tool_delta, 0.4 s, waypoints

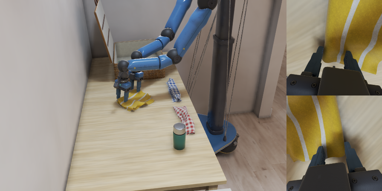R -108 888 1566, -12 98 -15, -80 0 60, 46. L -188 884 1446, -14 99 -1, 81 11 -57, 50. Base. Camera 926, -3 52 86, 100 6 0

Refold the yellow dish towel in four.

R493506378474505512524 L492512445494502464506 B500500500
